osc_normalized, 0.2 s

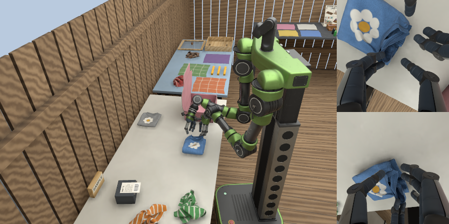R 430 -233 73, 11 14 -98, -58 -79 -18, 34, tips 0 -26 146, 12 25 147, -12 25 147. L 344 -209 73, 25 10 -96, 18 -98 -6, 34, tips 0 26 146, 12 -25 147, -12 -25 147. Base. Camera 502 1297 1299, 4 -82 -56, -100 0 -7

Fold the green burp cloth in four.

[-0.002, -0.028, 0.096, -0.024, -0.031, -0.108, 0.46, 0.000, 0.000, 0.000, 0.000, 0.000, 0.000, 0.000, 0.000, 0.000, 0.024, 0.065, 0.115, -0.079, 0.007, 0.105, 0.46, 0.000, 0.000, 0.000, 0.000, 0.000, 0.000, 0.000, 0.000, 0.000, 0.000, 0.000, 0.000]
